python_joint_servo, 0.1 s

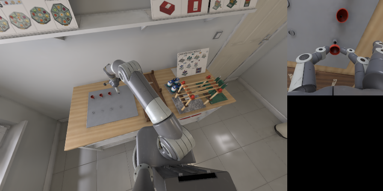R joints -30 66 5 63 -22 60 2, 649 385 86, 1 0 -100, 95 32 1, 28, tips 0 -28 175, 30 114 166, 0 24 177, -30 110 169. Torso joints 907. Base. Head -5 57. Camera 10 152 922, 54 -4 -84, -8 -100 0
arm.servo_j([-0.531, 1.145, 0.091, 1.100, -0.391, 1.044, 0.027])
arm.gripper.move(0.028)
arm.move_thumb(0.000, -0.028, 0.175)
arm.move_index(0.030, 0.114, 0.166)
arm.move_middle(0.000, 0.024, 0.177)
arm.move_ring(-0.030, 0.110, 0.169)
torso.move(0.907)
base.move(0.000, 0.000, 0.000)
head.move(-0.081, 0.997)

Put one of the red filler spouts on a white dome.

arm.servo_j([-0.491, 1.064, 0.094, 1.175, -0.390, 1.054, -0.010])
arm.gripper.move(0.013)
arm.move_thumb(0.000, -0.019, 0.173)
arm.move_index(0.030, 0.106, 0.171)
arm.move_middle(0.000, 0.011, 0.173)
arm.move_ring(-0.030, 0.108, 0.170)
head.move(-0.080, 0.997)
